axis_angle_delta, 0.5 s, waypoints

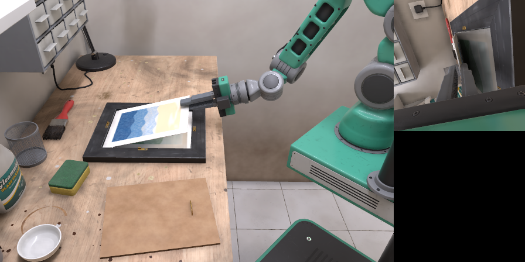R 502 268 77, 68 68 -26, -18 -18 -97, 9. Camera -149 849 612, 58 -56 -59, -70 -72 0

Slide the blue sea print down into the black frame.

position: 0.0 0.1 -0.3; rotation: -0.70 0.71 0.02 2.0; gripper: 3.2
